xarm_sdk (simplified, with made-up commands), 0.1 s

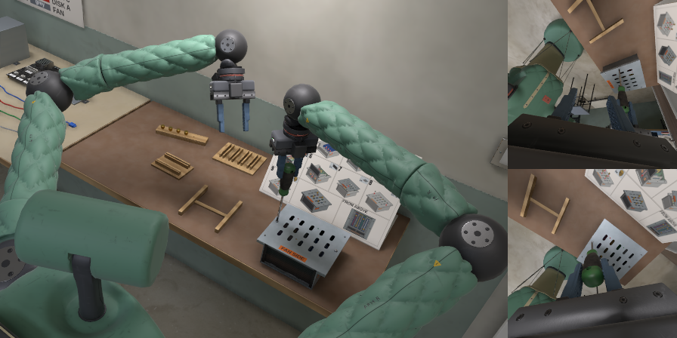R 692 -15 258, -2 -2 -100, 77 -64 0, 32. L 676 156 325, -34 -41 -85, 76 -65 0, 54. Base. Camera -243 -410 1034, 70 37 -61, 55 -82 13
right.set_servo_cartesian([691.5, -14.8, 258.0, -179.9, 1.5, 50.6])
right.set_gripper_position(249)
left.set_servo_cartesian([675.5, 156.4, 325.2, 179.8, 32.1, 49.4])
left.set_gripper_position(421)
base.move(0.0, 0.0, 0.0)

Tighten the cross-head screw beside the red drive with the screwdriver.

right.set_servo_cartesian([692.2, -15.0, 251.7, -179.9, 1.6, 44.1])
right.set_gripper_position(2)
left.set_servo_cartesian([675.7, 156.3, 325.4, 179.8, 32.0, 49.4])
